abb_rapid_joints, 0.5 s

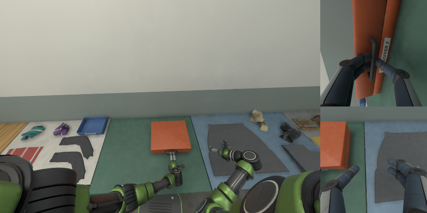R joints 49 -8 111 51 -108 33, 433 -404 237, 65 -3 -76, 8 -99 11, 65, tips 0 -42 145, 12 40 147, -12 40 147. L joints -64 5 58 -37 -56 88, 425 -85 58, 95 8 -31, -31 -3 -95, 1, tips 0 9 145, 12 -9 147, -12 -9 146. Torso joints 833. Base. Camera 112 1 1017, 67 3 -74, 4 -100 0
T_ROB_R: MoveAbsJ [49.3,-8.5,110.9,51.0,-108.2,33.3], vmax, fine, tool0;
T_ROB_R: g_MoveTo 64.7;
T_ROB_R: Set_thumb [0.0,-41.8,145.3];
T_ROB_R: Set_index [11.5,40.0,146.8];
T_ROB_R: Set_middle [-11.5,40.0,146.6];
T_ROB_L: MoveAbsJ [-64.4,4.5,58.4,-36.8,-56.1,88.4], vmax, fine, tool0;
T_ROB_L: g_MoveTo 1.1;
T_ROB_L: Set_thumb [0.0,9.2,145.0];
T_ROB_L: Set_index [11.5,-8.8,147.1];
T_ROB_L: Set_middle [-11.5,-9.3,146.3];
Set_torso [833.0];
Set_base [0.0,0.0,0.0];

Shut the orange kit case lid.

T_ROB_R: MoveAbsJ [49.2,-8.4,110.8,50.9,-108.2,33.3], vmax, fine, tool0;
T_ROB_R: g_MoveTo 64.9;
T_ROB_R: Set_thumb [0.0,-41.6,145.3];
T_ROB_R: Set_index [11.5,40.4,146.9];
T_ROB_L: MoveAbsJ [-68.0,2.3,62.4,-36.1,-59.5,90.1], vmax, fine, tool0;
T_ROB_L: g_MoveTo 24.7;
T_ROB_L: Set_thumb [0.0,22.2,144.9];
T_ROB_L: Set_index [11.5,-20.6,146.1];
T_ROB_L: Set_middle [-11.5,-20.4,146.3];
Set_base [0.0,0.2,0.0];
